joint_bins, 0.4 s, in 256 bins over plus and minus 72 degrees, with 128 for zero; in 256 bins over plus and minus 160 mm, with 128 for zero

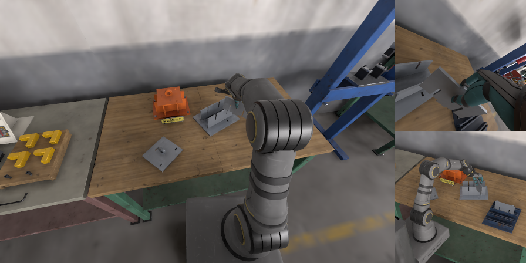R joints -6 21 -8 99 -39 35 67, 563 -68 177, 2 -3 -100, 76 -65 4, 1, tips 12 32 105, 21 44 106, 5 46 105. Torso joints 581. Base. Camera 15 155 696, 61 -3 -79, -5 -100 0

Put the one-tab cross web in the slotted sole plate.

112 158 129 83 134 169 153 0 128 128 128 128 128 128 128 128 128 128 128 128 128
